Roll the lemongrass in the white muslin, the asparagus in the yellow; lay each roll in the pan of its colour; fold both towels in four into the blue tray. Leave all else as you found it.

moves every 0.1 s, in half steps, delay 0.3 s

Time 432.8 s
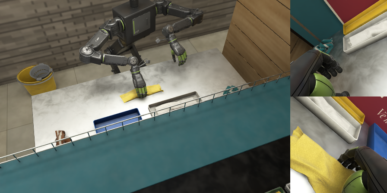C550 R484820531502600496537496407074t515503624i521591625m504591625r487592622l473593608e399754555 L545789568510599486445517582041t515481624i521425625m504425625r488425621l473423610e585751647

R497496510
R498496508m500501500r500501500
R499498506
Rl499502499
hold
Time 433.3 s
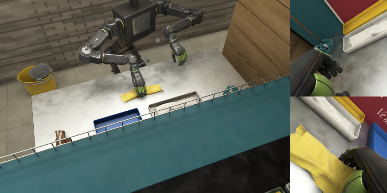C550 R483820533502600496537496407081t515498624i521594625m504594625r488595622l473594607e398755555 L545789568510599486445517582041t515481624i521425625m504425625r488425621l473423610e585751647

hold
hold
R502494501
R502488501t500501500
R501482498
R498478495i500498500r500496500l499500500
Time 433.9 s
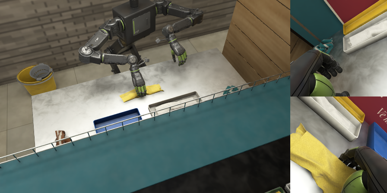C550 R483820534502600496537496407082t515498624i521595625m504595625r487595622l473593608e398755555 L545789568510599486445517582041t515481624i521425625m504425625r488425621l473423610e585751647

R496478491502502501500t501505501i500496501m500498500r500493500l500497501
R493480487t500505500i500495500m500495500r500496500l500499501
R491484486504502500500m500495500r500498500
R490486488504502500500t500501500i500499500m500499500r500497500l499499500
R493490492504502500500t500507500i500496500m500498500r500498500l499500500
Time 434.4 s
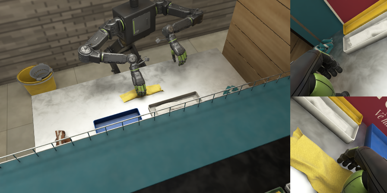C550 R483816532502600497537496407079t515500624i521593625m504594625r487591622l473590609e397753556 L545789568510599486445517582041t515481624i521425625m504425625r488425621l473423610e585751647

R494492495t500502500i500498500m500499500
Rt500505500i500496500m500498500l500501500
Rt500498500i500501500m500498500
hold
hold
